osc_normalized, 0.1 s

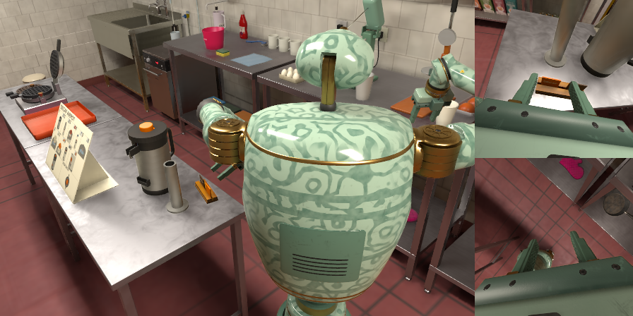R 515 -324 315, 32 9 -94, 24 -97 -1, 59. L 411 398 105, -50 70 -50, 81 59 2, 59. Base. Camera -782 10 925, 83 21 -52, 21 -98 -6

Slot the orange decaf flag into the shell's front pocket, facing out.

[0.000, 0.000, 0.000, 0.000, 0.000, 0.000, -0.08, -0.009, 0.012, -0.022, 0.000, 0.000, 0.000, -0.07, 0.000, 0.000, 0.000]
